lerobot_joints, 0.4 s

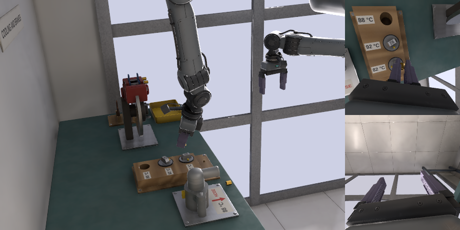R joints 7 -6 -38 88 1 -98 37, 391 31 140, 0 0 -100, 0 100 0, 94. L joints -29 92 -50 109 11 -28 -32, 201 543 104, 34 18 -92, 84 -50 22, 14. Torso joints 599. Base. Camera -894 980 715, 86 -32 -40, -38 -92 -7
{"right_j1.pos": 7.2, "right_j2.pos": -5.5, "right_j3.pos": -38.3, "right_j4.pos": 88.5, "right_j5.pos": 1.4, "right_j6.pos": -97.6, "right_j7.pos": 37.2, "right_grip.pos": 100, "left_j1.pos": -28.8, "left_j2.pos": 91.7, "left_j3.pos": -50.4, "left_j4.pos": 108.9, "left_j5.pos": 10.5, "left_j6.pos": -27.5, "left_j7.pos": -32.5, "left_grip.pos": 15, "t1.pos": 599.1, "forward.pos": 0.0, "left.pos": 0.0, "turn_left.pos": 0.0}

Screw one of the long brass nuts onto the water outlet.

{"right_j1.pos": 7.2, "right_j2.pos": -5.5, "right_j3.pos": -38.3, "right_j4.pos": 88.5, "right_j5.pos": 1.4, "right_j6.pos": -97.6, "right_j7.pos": 37.2, "right_grip.pos": 100, "left_j1.pos": -32.5, "left_j2.pos": 97.6, "left_j3.pos": -56.3, "left_j4.pos": 93.8, "left_j5.pos": 4.7, "left_j6.pos": 17.3, "left_j7.pos": -12.3, "left_grip.pos": 9, "t1.pos": 599.1, "forward.pos": 0.0, "left.pos": 0.0, "turn_left.pos": 0.0}
